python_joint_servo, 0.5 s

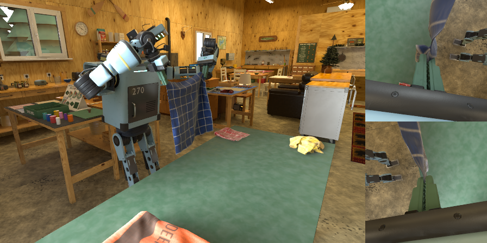R joints 93 43 -51 102 103 -101 -29, 433 -179 1259, 10 42 -90, 99 0 11, 2. L joints 93 43 -51 102 103 -101 -28, 431 175 1259, 10 -43 -90, -99 0 -11, 2. Torso joints 520. Base. Camera 1138 -948 1374, -59 75 -29, 79 61 -2
right.servo_j([1.622, 0.756, -0.894, 1.776, 1.797, -1.766, -0.513])
right.gripper.move(0.002)
left.servo_j([1.618, 0.751, -0.889, 1.783, 1.794, -1.764, -0.497])
left.gripper.move(0.002)
torso.move(0.520)
base.move(0.000, 0.000, 0.000)

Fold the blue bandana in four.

right.servo_j([1.529, 0.844, -0.875, 1.940, 1.887, -1.751, -0.405])
right.gripper.move(0.005)
left.servo_j([1.527, 0.829, -0.870, 1.946, 1.884, -1.746, -0.388])
left.gripper.move(0.001)
